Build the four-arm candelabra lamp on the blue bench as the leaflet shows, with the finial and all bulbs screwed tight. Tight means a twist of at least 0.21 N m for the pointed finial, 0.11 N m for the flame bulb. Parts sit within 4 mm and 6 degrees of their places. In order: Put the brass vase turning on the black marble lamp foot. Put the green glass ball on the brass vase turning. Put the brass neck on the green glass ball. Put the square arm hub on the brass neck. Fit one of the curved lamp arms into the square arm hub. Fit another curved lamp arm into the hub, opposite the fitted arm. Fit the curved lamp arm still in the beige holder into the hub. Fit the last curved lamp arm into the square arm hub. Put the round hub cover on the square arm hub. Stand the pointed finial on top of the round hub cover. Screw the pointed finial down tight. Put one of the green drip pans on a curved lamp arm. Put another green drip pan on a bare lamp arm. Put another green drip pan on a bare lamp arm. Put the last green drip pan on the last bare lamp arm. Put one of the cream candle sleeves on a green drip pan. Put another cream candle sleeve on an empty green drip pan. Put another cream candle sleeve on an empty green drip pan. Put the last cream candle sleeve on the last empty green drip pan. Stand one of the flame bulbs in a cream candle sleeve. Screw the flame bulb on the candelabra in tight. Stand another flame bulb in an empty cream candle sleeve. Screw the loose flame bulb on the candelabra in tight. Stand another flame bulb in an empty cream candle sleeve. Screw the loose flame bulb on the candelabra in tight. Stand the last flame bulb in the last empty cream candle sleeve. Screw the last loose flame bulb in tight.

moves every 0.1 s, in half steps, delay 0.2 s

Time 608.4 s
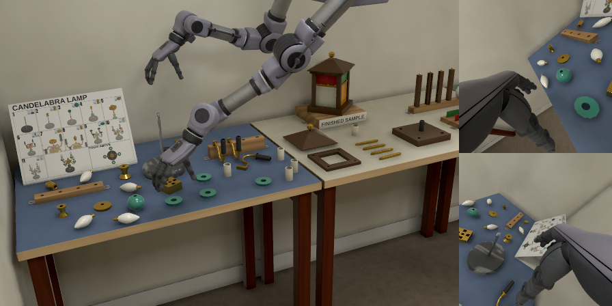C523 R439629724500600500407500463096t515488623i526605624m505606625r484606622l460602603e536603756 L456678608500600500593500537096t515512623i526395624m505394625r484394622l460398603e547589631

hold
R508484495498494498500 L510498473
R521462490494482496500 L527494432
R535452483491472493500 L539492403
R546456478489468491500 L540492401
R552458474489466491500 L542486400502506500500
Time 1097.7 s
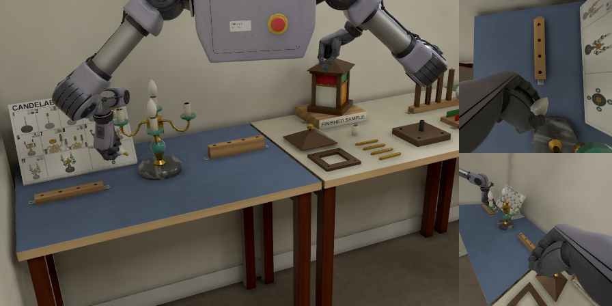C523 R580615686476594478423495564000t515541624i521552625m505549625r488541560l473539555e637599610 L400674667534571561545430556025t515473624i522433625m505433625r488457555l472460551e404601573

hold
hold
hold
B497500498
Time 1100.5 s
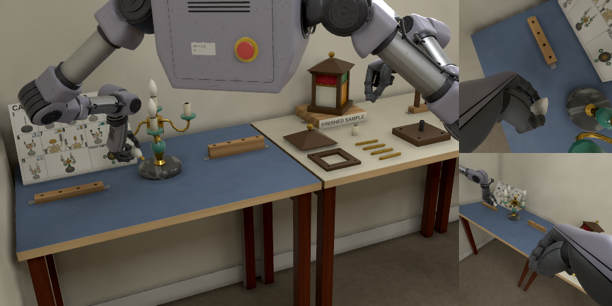C523 R598615599469594488449495586000t515541624i521552625m505549625r488541560l473539555e627599508 L415660650548571552571434524025t515473624i522433625m505433625r488457555l472460551e386590555

L493412571522514522500
L502416572522514520500
L512414573524514522500
L522418575524512522500
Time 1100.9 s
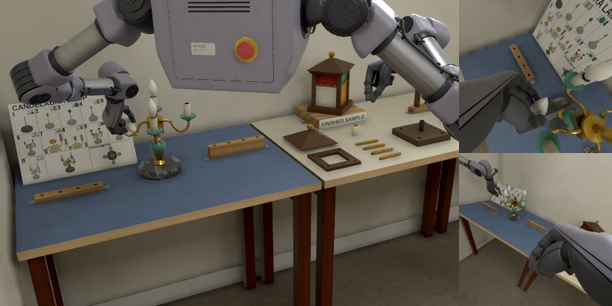C523 R598615599469594487449495586000t515541624i521552625m505549625r488541560l473539555e627599508 L413644663543570557581443509025t515473624i522433625m505433625r488457555l472460551e383583563

L530422574524512520500
L540426575524512520500
L548432575524512522500
L560440572524512522500
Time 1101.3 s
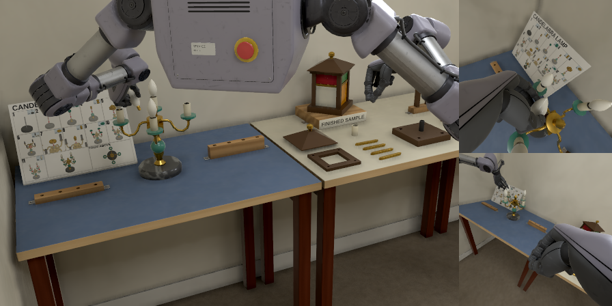C523 R598615598470594487449495586000t515541624i521552625m505549625r488541560l473539555e627599508 L418627679539566564589456492025t515473624i522433625m505433625r488457555l472460551e395599570

L572448571524512522500
L583464564524512522500
L594482553524512522500
L603508534526512522500
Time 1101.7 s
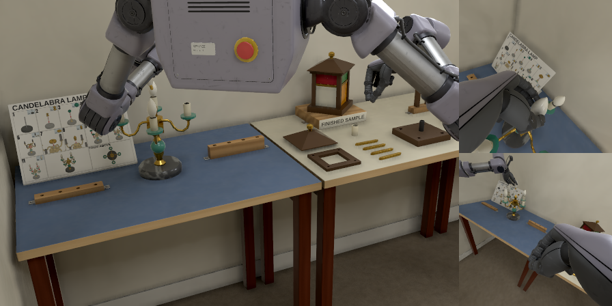C523 R598615599470594487449495586000t515541624i521552625m505549625r488541560l473539555e627599508 L432616694535561571594473478025t515473624i522433625m505433625r488457555l472460551e423614581

L603534514526512522500
L596562491524512522500
L581572478521512518500
L551552480515508511500
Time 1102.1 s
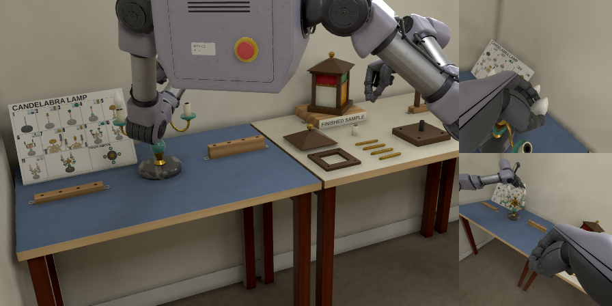C523 R598615599470594487449495586000t515541624i521552625m505549625r488541560l473539555e627599508 L452621698531554578594493467025t515473624i522433625m505433625r488457555l472460551e449623577

L519522490506504504500
Lt501481494m500508497
hold
hold
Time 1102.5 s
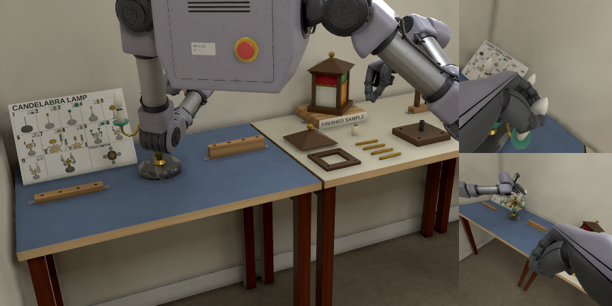C523 R598615599469594487449495586000t515541624i521552625m505549625r488541560l473539555e627599508 L459627696532551580593501463025t515473624i522433625m505433625r488457555l472460551e454625571

hold
L500520500500500498500
L502538502498500496500
L502534500
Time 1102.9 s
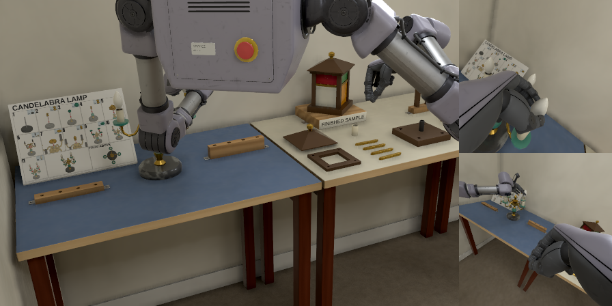C523 R598615599469594487449495586000t515541624i521552625m505549625r488541560l473539555e627599508 L459628696532550580593500463025t514473624i522433625m505433625r488457555l472460551e454625570

L500516500
L500508500
L500508500
L500508500t503480494
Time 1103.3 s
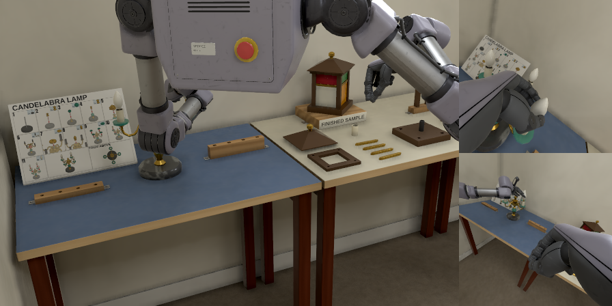C523 R598615598469594487449495586000t515541624i521552625m505549625r488541560l473539555e627599508 L459634696533551580593498463025t514473624i522433625m505433625r488457555l472460551e454625570

L500508500
L500506500
L500506500
hold
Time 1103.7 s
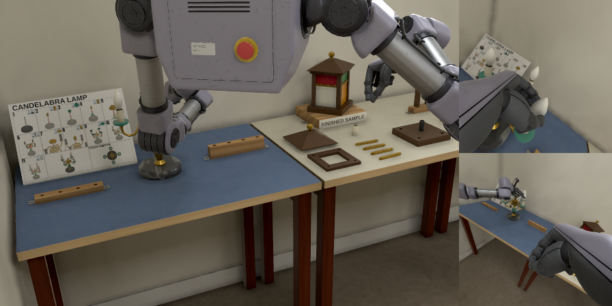C523 R598615598469594487449495586000t515541624i521552625m505549625r488541560l473539555e627599508 L459635696533551580593498463025t515473624i522433625m505433625r488457555l472460551e454625570

hold
L500500500498500502500t502485496i499508498m500506498
L500500500494498502500t501495499i500503499m500502499
L502498502487492507500t500501500i500499500m500499500
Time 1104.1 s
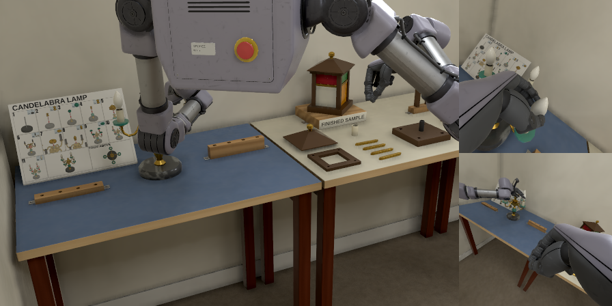C523 R598615599469594487449495586000t515541624i521552625m505549625r488541560l473539555e627599508 L459635696532551580593499463025t515473624i522433625m505433625r488457555l472460551e454625570

L504496504477488512500
L504494506471486512500i500499500m500499500
L505494508467486511500t500501500i500499500m500499500
L505494508465484511500t500503500i500497500m500497500
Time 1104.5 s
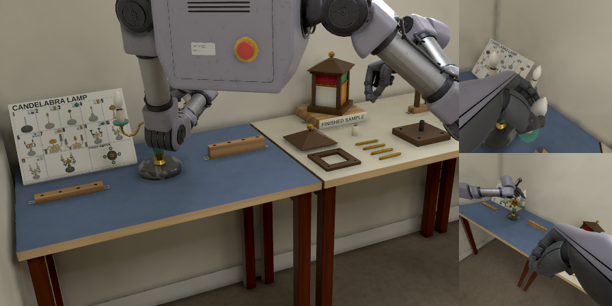C523 R598615598470594487449495586000t515541624i521552625m505549625r488541560l473539555e627599508 L459635696523564573595500470029t515475624i522431625m505432625r488457555l472460551e460624575

L505494508465482509500t500504500i500496500m500496500
L503494508465482509500t500504500
L503494508464482507500t500502500m500498500r500502504l500501503
L503494508464482507500r500501505l501502505
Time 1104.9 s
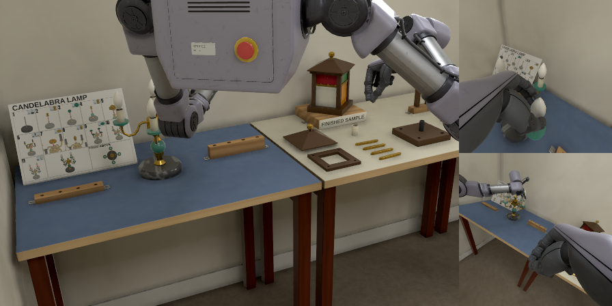C523 R598615598470594487449495586000t515541624i521552625m505549625r488541560l473539555e627599508 L459635697511582557598500481036t515479624i523428625m505428625r488457555l472460551e467619587

L503496508464482505500m500499500r500500506l501502506
L503498508464484503500r500501506l500502505
L501498508464482501500r500501505
L500498506464482501500r500502504l500500502
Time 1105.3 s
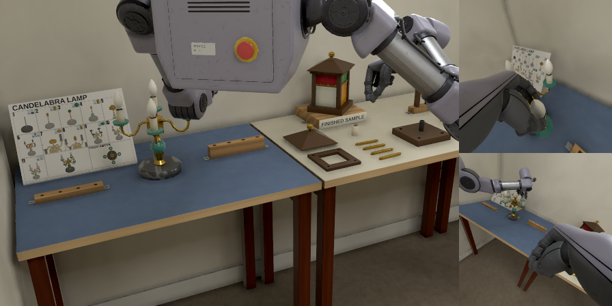C523 R598615598470594488449495586000t515541624i521552625m505549625r488541560l473539555e627599508 L459635698502594535600500494038t515480624i523427625m505427625r488458562l473462557e473610601

L501498508464482501500l500500501
L501498508464482499500
L499498508466484499500
L498498502480490498500
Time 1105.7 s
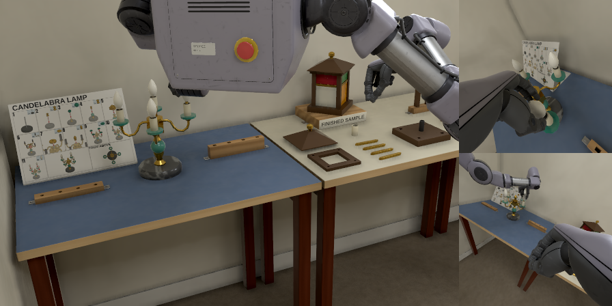C523 R598615598470594488449495586000t515541624i521552625m505549625r488541560l473539555e627599508 L459635698499600509600500508038t515480624i523427625m505427625r489460566l473462559e476596615

hold
hold
hold
hold
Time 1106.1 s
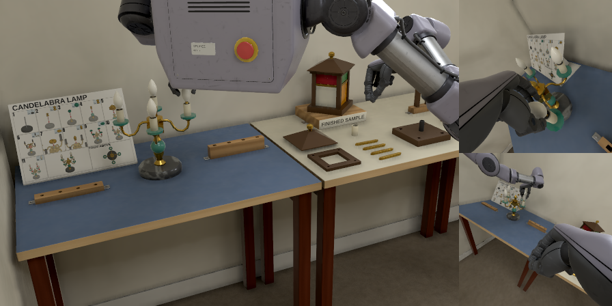C523 R598615598469594487449495586000t515541624i521552625m505549625r488541560l473539555e627599508 L459635698500600500599500512038t515480624i523427625m505427625r489460566l473462559e476589620

Lt500497500i500503500m500503500
L500502500500502500500t500496500i500505500m500505500
Lt500496500
L500500500500502500500t500496500i500505500m500505500
L500498502500504500500
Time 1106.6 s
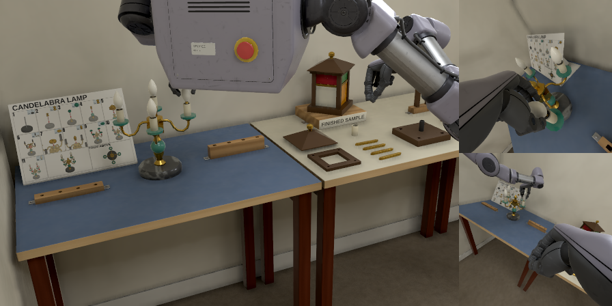C523 R598615599469594487449495586000t515541624i521552625m505549625r488541560l473539555e627599508 L459635698500600500599500511032t515477624i522431625m505430625r489460566l473462559e476590619

L500500500500506500500i500501500m500501500
L500500500500514500500t501491498i500503499m500503498r500499498l500500498
L500500500500528500500t502485496i500506498m500506497r500500497
L500502500500562500500l500500497
